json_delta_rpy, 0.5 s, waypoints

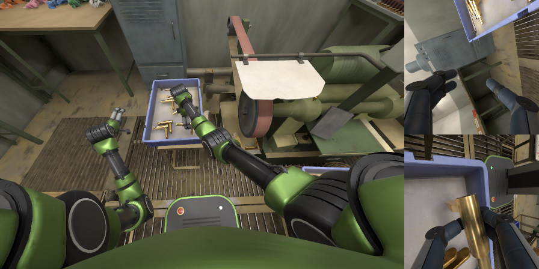R 592 49 584, -56 -12 -82, -83 3 56, 0, tips 0 -2 140, 12 1 143, -12 1 142. L 613 409 708, 96 0 -27, -25 43 -87, 51, tips 0 35 145, 12 -34 147, -12 -34 147. Base. Head -4 58. Camera 103 -3 1283, 53 -4 -85, -7 -100 0

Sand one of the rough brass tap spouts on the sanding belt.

{"right": {"position": {"x": 34.9, "y": 0.4, "z": -30.1}, "rotation": {"roll": 0.6, "pitch": -4.3, "yaw": -0.6}, "thumb": {"thumb_x": 0.0, "thumb_y": 2.7, "thumb_z": 0.4}, "index": {"index_x": 0.0, "index_y": -2.0, "index_z": 0.1}, "middle": {"middle_x": 0.0, "middle_y": -4.0, "middle_z": -1.0}}, "left": {"position": {"x": -0.1, "y": 0.0, "z": 0.1}, "thumb": {"thumb_x": 0.0, "thumb_y": 0.2, "thumb_z": 0.0}, "index": {"index_x": 0.0, "index_y": -0.3, "index_z": 0.0}, "middle": {"middle_x": 0.0, "middle_y": -0.3, "middle_z": 0.1}}, "head": {"pan": -0.1, "tilt": 0.0}}
